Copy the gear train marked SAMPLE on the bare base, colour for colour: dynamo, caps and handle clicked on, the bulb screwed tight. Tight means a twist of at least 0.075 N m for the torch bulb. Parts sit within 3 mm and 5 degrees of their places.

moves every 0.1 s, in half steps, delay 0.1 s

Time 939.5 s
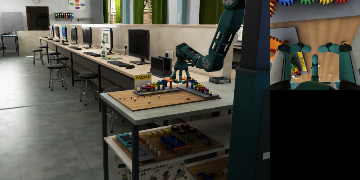C515 R567602685498600501487500401023t500480637i517510636m483510636e600556612

R410524451499476498500
R411526453500476500500
R411528453500476500500
R411528453500476500500
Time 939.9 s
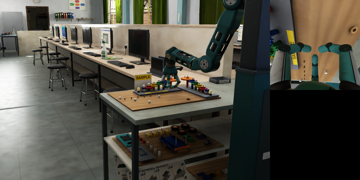C515 R548607675500600500505500400023t500480637i517510636m483510636e594556609

R422528458500478500500
R445530470498484501500
R468526482498492501500
R487514494
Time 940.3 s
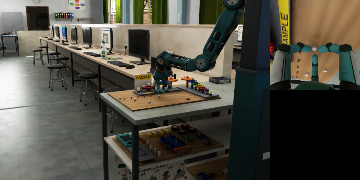C515 R536613668501600500516500401023t500480637i517510636m483510636e589554608

hold
hold
hold
R500516500
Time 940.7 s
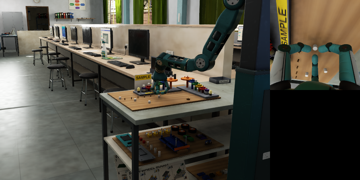C515 R535613668500600500517500401023t500480637i517510636m483510636e588554608

R500532500t500503500i498499501m502499501
R500532500t500505500i496498501m504498501
R500520500t500505500m504498500
R500508500t500505500i495497500m505497500
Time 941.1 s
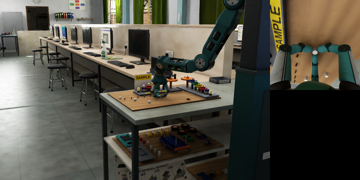C515 R535619668500600500517499401016t500484637i514508637m486508637e588554608

Rt500504500i495497500m505497500
Rt500504500
R502498499t500503497i494497495m505497495
R505484501t500507494i489494490m511494490
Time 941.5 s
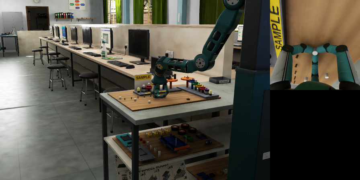C515 R535619668500600500517500401011t500486637i512507638m488507638e588554608

R513466506500502500500t500509492i486492487m514492487
R540460516501510502500
R569464526500518500500
R589466533500522500500
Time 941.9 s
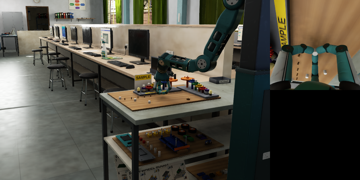C515 R543612671500600500510500401009t500487635i511507636m488507636e593556607

R594468537500524500500
R596470536499524498500i486492488
R596470536499524498500
R596472536499524498500
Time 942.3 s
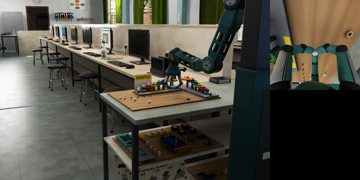C515 R563605678499600500493500400009t500487635i511506636m488507636e600558608

R597472538501524497500
R597472538502524499500
R597474538500524500500
R597476538499524498500
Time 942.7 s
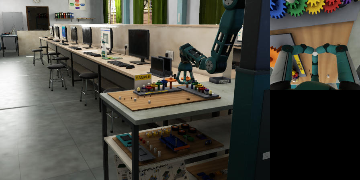C515 R583600686499600500476500403009t500487635i511506636m488507636e605558610

R595476539499524498500
R593480535501524497500
R583488530502522499500
R553510519502514499500
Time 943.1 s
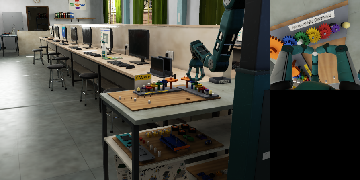C515 R602596693499600500460500408009t500487635i511506636m488507636e610557615

R524528509
R505526501499502498500
hold
hold
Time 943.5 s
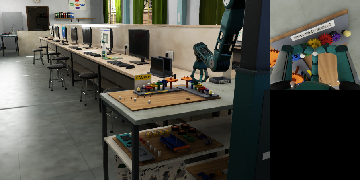C515 R605600694500600500457500410009t500487635i511506636m488507636e610557615

hold
R500500500
R501502502498500508500
R501504502497500514500
R501508502498500513500t500508495m514492488
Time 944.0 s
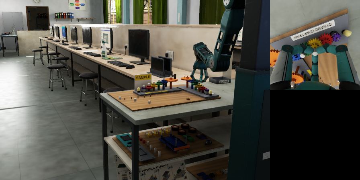C515 R605600694496600499457498410009t500487635i511506636m488507636e611557615

R500510500
R499512498
R499512498
R499514498
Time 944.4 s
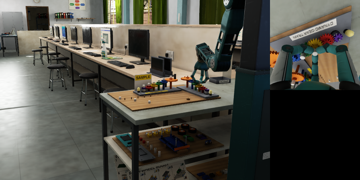C515 R605602694492600499458496410009t500487635i511507636m488507636e612557615

hold
R500500500
hold
hold
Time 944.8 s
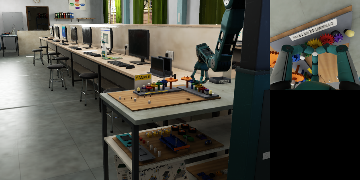C515 R605602694492600499458495410010t500487635i511507635m488507635e612557615

hold
hold
hold
hold
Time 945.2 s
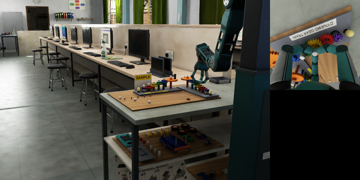C515 R605602694493600499458495410010t500487635i511507635m488507635e612557615

R500500500
R500502500
R500508500
R500510500
R500510500
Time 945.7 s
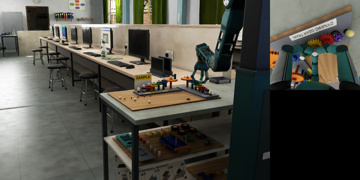C515 R605602694492600499458496410010t500487635i511507635m488507635e612557615

hold
hold
hold
R503510501
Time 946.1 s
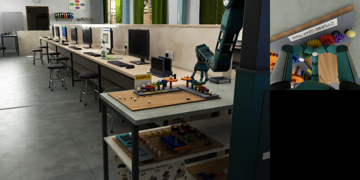C515 R605603694493600499458496410010t500487635i511507635m488507635e612557615

R503520501
R502518499
hold
R503516501497500499500
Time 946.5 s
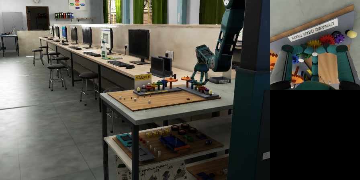C515 R605604694492600500458496409010t500487635i511507635m488507635e612557614

Ri486493491
R503514501t500506496i489494493m511494492
R503508501t500502499i496498498m504498498
R503502501t500499500i500500501m500500501
R503500501i501501500m499500500
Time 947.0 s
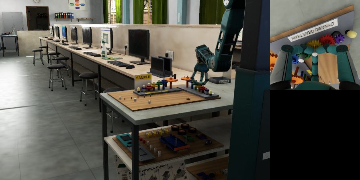C515 R605604694493600499458496410011t500487635i511507635m487507635e612557615

Rt500498500i502501500m499501500
Rt500497500i502501500m499501499
R500496500t500496500i503502500m498501499
R500470500
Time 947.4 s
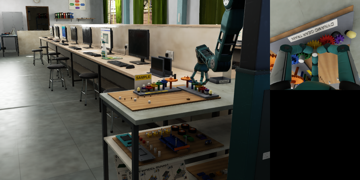C515 R605604694493600498458495410016t500483635i514508635m485509635e612557615

R497446499m498501500
R485446490500496500500t500499500i502501500
R466464478500490500500t500498501i502501501m499501501
R439488460502480499500
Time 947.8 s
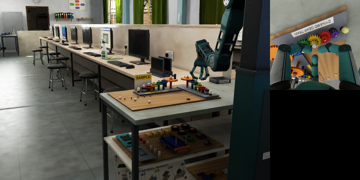C515 R602594692493600499460496408021t500481635i516509635m483510635e611557615

R416504445502474499500
R405514438501472497500m499500501
R402516437501472497500
R405518438502472499500
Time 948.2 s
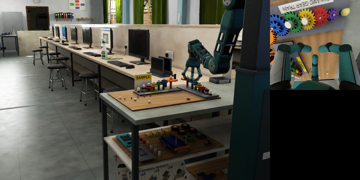C515 R584596680495600499479498402023t500480636i517510636m483510636e607559606

R404520436500470500500
R405518438500472500500
R405520438502472499500
R405520438502472499500
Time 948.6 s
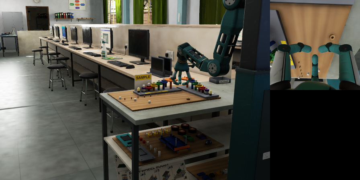C515 R564600668497600499499499400023t500480636i517510636m483510636e604560600

R405520438500470500500
R405520438500470500500
R405522438500472500500
R405522438502472499500
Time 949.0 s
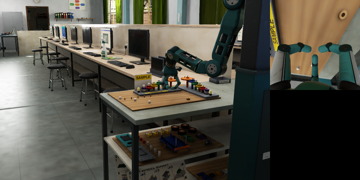C515 R544605655498600500520500402023t500480636i517510636m483510636e599560598

R405522438500472500500
R405524438500472500500
R410526442500474500500
R428528454500478500500
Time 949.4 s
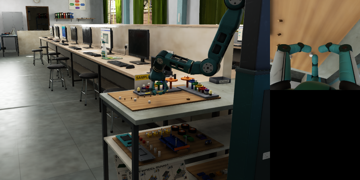C515 R525610642500600500539500408023t500480636i517510636m483510636e591558597

R452528470500484500500
R477518486
hold
hold
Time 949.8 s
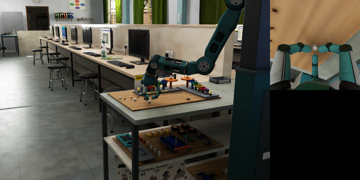C515 R518613638500600500545500411023t500480636i517510636m483510636e587557597

hold
hold
hold
R500518500
R500532500t500503500i498499500m502499500
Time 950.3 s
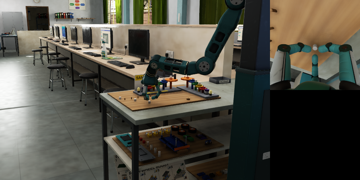C515 R518614638500600500545500411023t500480636i517510636m483510636e587557597

R500532500t500505500i496498500m504498500
R500518500
R500508500t500504500i496498500m504498500
Rt500504500i496498500m504498500
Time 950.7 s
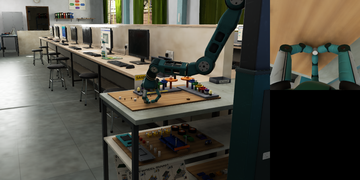C515 R518619638500600500545500411015t500485636i514508636m486508636e587557597

Ri496498500m504498500
R500496500t500500499i498499498m502499498
R500476500t500504496i492496493m508495493
R505454504t500509493i487493489m513492489
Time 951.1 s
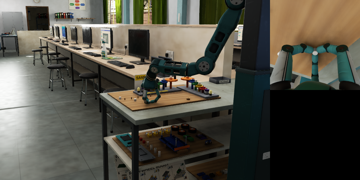C515 R518618638500600500545500411012t500486636i512507636m488507637e587557597

R527452514500508500500t500510493i486492489m514492489
R556464527499516498500
R580474541499524498500
R594478551500528500500
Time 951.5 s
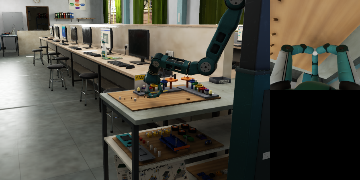C515 R526610642500600500538500408010t500487635i511507635m489507635e593558596

R600480554500530500500
R600482554499530498500
R599482553499530498500
R599484553502530499500
